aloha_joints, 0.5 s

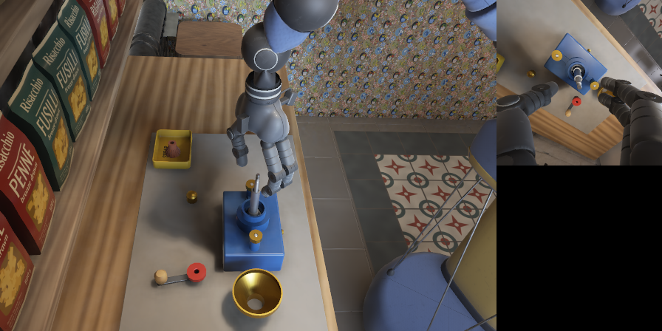R joints 129 28 -125 98 -67 33 48, 795 -157 248, -1 6 -100, -32 95 6, 70, tips 0 -47 177, 15 45 179, -15 45 179. Torso joints 590. Camera 1050 344 843, -29 -63 -72, -93 36 7
[2.247, 0.486, -2.185, 1.713, -1.176, 0.575, 0.837, 0.46, 0.000, -0.047, 0.177, 0.015, 0.045, 0.179, -0.015, 0.045, 0.179, 0.590]

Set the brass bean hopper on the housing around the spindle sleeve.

[2.233, 0.410, -2.162, 1.656, -1.183, 0.596, 0.809, 0.68, 0.000, -0.064, 0.177, 0.015, 0.062, 0.178, -0.015, 0.062, 0.178, 0.591]
